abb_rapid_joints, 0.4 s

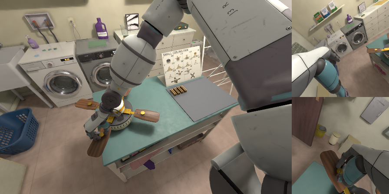R joints 131 15 -145 118 -61 1 154, 496 68 121, 1 0 -100, 1 100 0, 15, tips 21 39 152, 34 76 154, 8 74 154. L joints 15 84 45 125 90 -98 31, 455 476 558, 0 0 -100, -100 0 0, 119, tips 21 14 152, 30 -130 154, 6 -130 154. Torso joints 527. Base. Head -25 46. Camera 153 -35 683, 63 -29 -72, -42 -91 0
T_ROB_R: MoveAbsJ [131.3,15.1,-145.3,118.3,-60.6,0.6,153.6], vmax, fine, tool0;
T_ROB_R: g_MoveTo 15.1;
T_ROB_R: Set_thumb [20.6,39.4,152.4];
T_ROB_R: Set_index [34.2,75.6,154.2];
T_ROB_R: Set_middle [8.4,74.2,153.9];
T_ROB_L: MoveAbsJ [14.9,83.7,45.0,124.8,89.7,-98.3,30.6], vmax, fine, tool0;
T_ROB_L: g_MoveTo 119.0;
T_ROB_L: Set_thumb [21.4,13.5,151.9];
T_ROB_L: Set_index [29.9,-129.6,153.6];
T_ROB_L: Set_middle [5.8,-130.1,154.5];
Set_torso [526.8];
Set_base [0.0,0.0,0.0];
Set_head [-25.1,46.1];

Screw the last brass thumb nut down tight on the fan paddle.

T_ROB_R: MoveAbsJ [122.9,23.2,-134.2,115.4,-62.1,15.6,141.9], vmax, fine, tool0;
T_ROB_R: g_MoveTo 18.9;
T_ROB_R: Set_thumb [20.5,36.1,152.5];
T_ROB_R: Set_index [34.2,78.5,154.1];
T_ROB_R: Set_middle [8.4,77.2,153.9];
T_ROB_L: MoveAbsJ [14.8,83.8,44.8,124.9,89.7,-98.1,30.6], vmax, fine, tool0;
Set_base [0.1,-0.1,0.0];
Set_head [-25.0,46.1];
